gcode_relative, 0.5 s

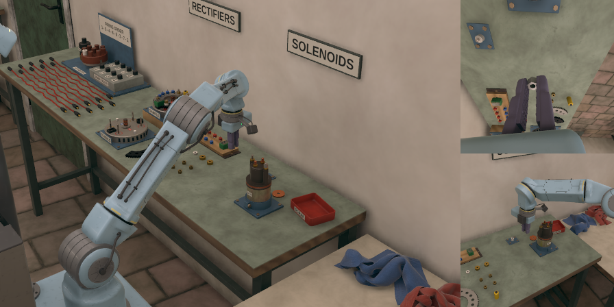R 647 205 165, 0 -1 -100, -96 -27 1, 11. Camera -399 -1164 1080, 53 70 -48, 79 -61 -1

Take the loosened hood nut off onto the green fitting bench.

G91 G1 X-1.8 Y19.4 Z-106.6 A0.2 B0.0 C-27.0 S6.6
